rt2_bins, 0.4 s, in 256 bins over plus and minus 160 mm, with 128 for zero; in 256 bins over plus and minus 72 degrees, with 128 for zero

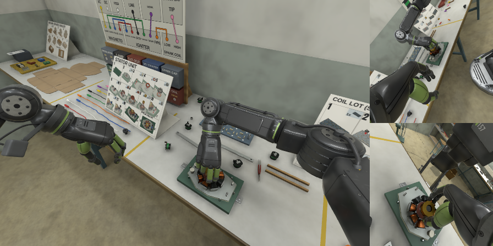R 433 -48 876, 0 2 -100, -100 1 0, 43, tips 15 15 124, 24 73 126, 6 73 126, -10 40 66, -22 39 59. L 360 251 1005, -1 1 -100, -36 93 1, 33, tips 15 -23 124, 24 -70 125, 6 -71 125, -10 -40 66, -22 -39 59. Base. Head 6 41. Camera 107 11 1381, 75 7 -66, 10 -100 0

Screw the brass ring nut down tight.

0 128 128 128 129 129 65 190 128 130 128 128 125 128 128 123 128 128 128 128 128 128 128 128 128 128 128 128 128 168 128 128 128 128 128 128 128 128 128 128 128 128 128 128 128 128 128 128 128 128
